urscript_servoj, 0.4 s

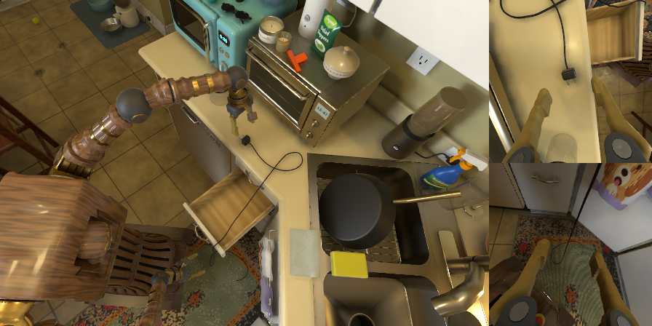R joints 57 10 45 82 -17 48 -59, 388 1 473, 62 39 -68, 53 -85 0, 70. L joints 136 14 -26 52 20 -78 -70, 551 453 1019, 15 -13 -98, -64 -77 0, 69. Torso joints 264. Camera 553 -80 1803, 2 44 -90, 100 7 5
servoj([1.0030, 0.1826, 0.7902, 1.4331, -0.2938, 0.8458, -1.0283]) # right
rq_move(77) # right
servoj([2.3679, 0.2365, -0.4513, 0.9116, 0.3421, -1.3686, -1.2294]) # left
rq_move(79) # left
set_torso([0.264])

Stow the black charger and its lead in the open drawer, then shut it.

servoj([0.9289, 0.0658, 0.8128, 1.1235, -0.3057, 0.6765, -0.9716]) # right
rq_move(117) # right
servoj([2.2958, 0.2421, -0.4214, 0.9633, 0.3589, -1.2451, -1.2283]) # left
rq_move(94) # left
